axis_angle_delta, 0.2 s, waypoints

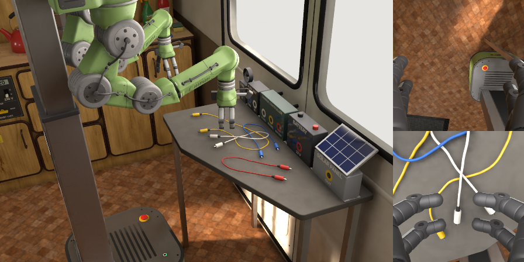R 429 -178 58, 0 0 -100, -52 -85 1, 34, tips 18 -25 131, 18 25 130, -18 25 130, -18 -25 130. L 415 346 74, 0 0 -100, 0 -100 0, 126, tips 18 74 147, 18 -74 147, -18 -74 147, -18 74 147. Base. Camera -199 -1297 802, 35 78 -51, 90 -44 -6

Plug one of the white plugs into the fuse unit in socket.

right position: -0.8 0.7 -1.8; rotation: -0.39 -0.74 -0.56 3.6; gripper: 2.6; thumb: 0.0 0.4 -0.1; index: 0.0 -0.3 -0.1; middle: 0.0 -0.3 -0.1; ring: 0.0 0.3 -0.1
left position: 0.0 0.0 0.0; rotation: 0.55 -0.83 -0.04 0.1
base: 0.0 0.0 0.0
